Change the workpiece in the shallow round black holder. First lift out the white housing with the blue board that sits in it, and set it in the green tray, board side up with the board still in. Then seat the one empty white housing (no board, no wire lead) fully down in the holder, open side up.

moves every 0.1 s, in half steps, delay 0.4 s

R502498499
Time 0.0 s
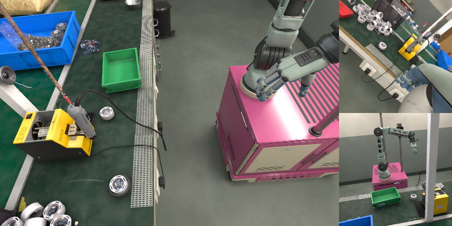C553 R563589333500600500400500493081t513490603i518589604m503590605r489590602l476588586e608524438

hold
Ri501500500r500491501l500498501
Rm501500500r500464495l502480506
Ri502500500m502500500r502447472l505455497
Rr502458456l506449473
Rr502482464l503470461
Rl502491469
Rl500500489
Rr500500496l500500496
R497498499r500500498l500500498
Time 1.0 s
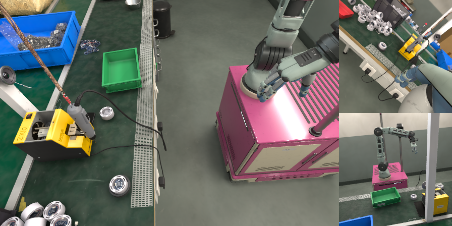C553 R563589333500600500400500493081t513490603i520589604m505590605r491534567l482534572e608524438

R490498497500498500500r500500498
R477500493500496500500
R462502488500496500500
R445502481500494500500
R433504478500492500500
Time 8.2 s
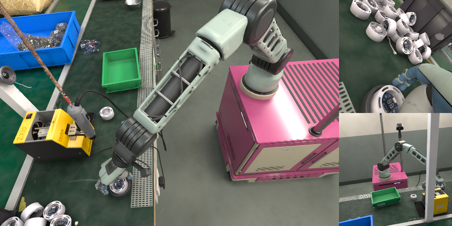C553 R451651298500600500412500452066t513500605i520579605m505580605r492534555l482532550e544564378

Rt500505500i500495500m500495500
Rt500504500i500495500m500495500
Rt500499500i500501500m500495500
Rt500501500i500499500m500499500
Rt500509500i499496500m500498500r500500499l500501499
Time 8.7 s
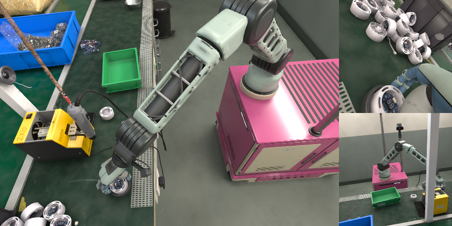C553 R451651298500600500412500452051t513508605i520571605m505571605r492534555l482532550e544564378

Rt501517498i499492499m500495498r500500497l501500498
Rt501520497i499491499m500492498l501500498
Rl501500498
Rt501519497i499489499m500490498r500500498l501500498
Rr500500498
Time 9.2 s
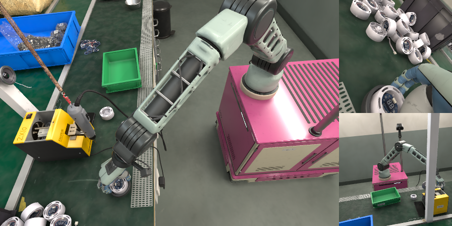C553 R451651298500600500412500452047t513509605i520569605m505569605r492534554l482533549e544564378

Rr500500498l500500498
hold
R500494500r500500498l500500498
R502490499
R503486501
R501480502r500501498l500501499
R499474503
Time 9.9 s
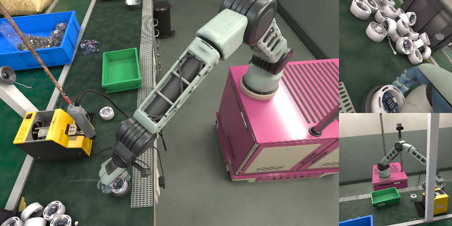C553 R451651298500600500412500452046t513510604i520569605m505568605r492534550l482533545e544564378

R501468502
R501464502
R501464502
R503466501
R504470501
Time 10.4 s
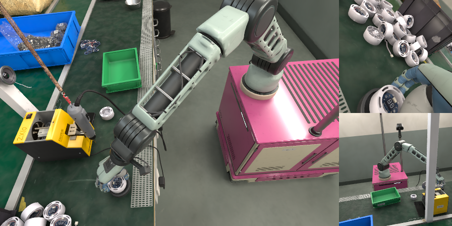C553 R450647298500600500412500452046t513510604i520569605m505568605r492534548l482534544e544562379

R503478501
R503486501
R503490503
hold
R501498502
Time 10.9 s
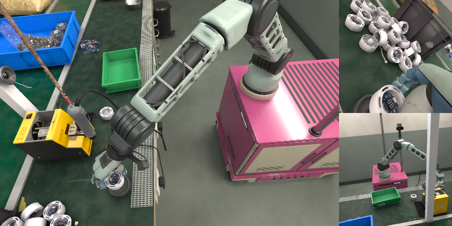C553 R451638298500600500412500452046t513510604i520569605m505568605r492535548l482534544e546560381

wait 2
R508494506
R517492511
R524488519500502500500
R533482529
R541478539500502500500
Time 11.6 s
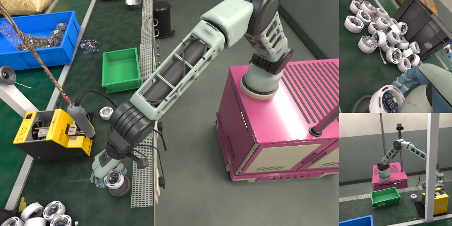C553 R451637299500600500412500452046t513510604i520569605m505568605r492535548l482534544e546559382

R548474549500504500500
R554474560500506500500
R554474570500506500500
R546478579500506500500
R542484587502506499500t500519497r499501499l500501499
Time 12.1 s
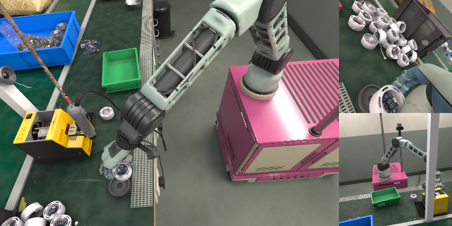C553 R458634305500600500412500453046t513510604i520569605m505568605r492535548l482534544e553552386

R536486591502506499500
R530488589500506500500
R525488586500506500500
R521490586502506499500
R513492588502506499500
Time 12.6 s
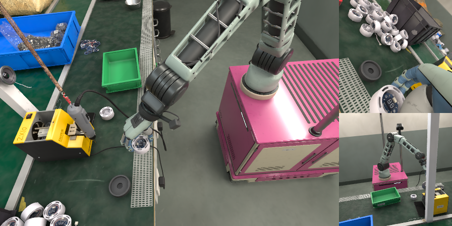C553 R472629327500600500409500458046t513510604i520569605m505568605r491535547l482534543e569537402

R507492588500506500500
R498496592500506500500
R488498589500506500500
R482496589500506500500
R479494587502506499500
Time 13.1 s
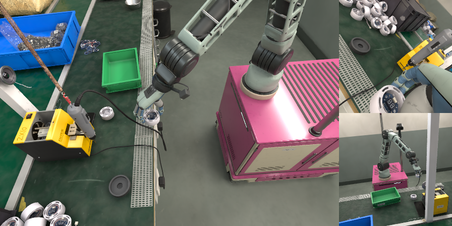C553 R477627349500600500407500463046t512510604i520569605m505568605r491535547l482535543e577531413

R475496587502506499500
R471498582500506500500
R469500582500506500500
R471500582500504500500
R469500582500504500500
